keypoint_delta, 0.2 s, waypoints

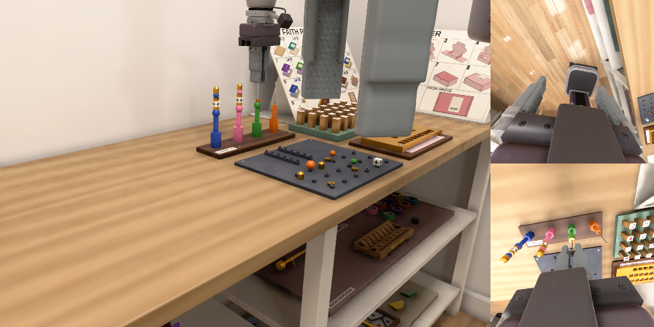R 36 150 1058, 1 100 0, 68 0 73, 12. L 66 49 273, 0 100 0, -15 0 99, 94. Base. Camera 303, 1 33 94, 100 -3 0

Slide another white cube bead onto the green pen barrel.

R501511500502499502496500495 L500500500500500500500501500 B500500500
